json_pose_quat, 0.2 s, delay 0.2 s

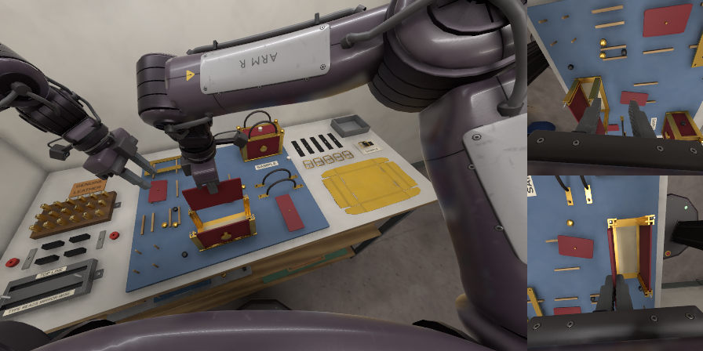R 414 135 200, 0 0 -100, -95 -30 0, 3. L 436 305 215, 3 -34 -94, 100 8 0, 40. Base. Head 0 50. Camera 132 4 588, 64 0 -77, 0 -100 0
{"right": {"position": [0.414, 0.135, 0.200], "rotation": [0.001, -0.807, 0.590, 0.003], "gripper": 0.003}, "left": {"position": [0.436, 0.305, 0.215], "rotation": [0.129, 0.667, 0.724, -0.119], "gripper": 0.040}, "base": [0.000, 0.000, 0.000], "head": [0.001, 0.872]}

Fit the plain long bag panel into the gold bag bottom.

{"right": {"position": [0.415, 0.135, 0.194], "rotation": [0.003, -0.805, 0.593, 0.006], "gripper": 0.000}}
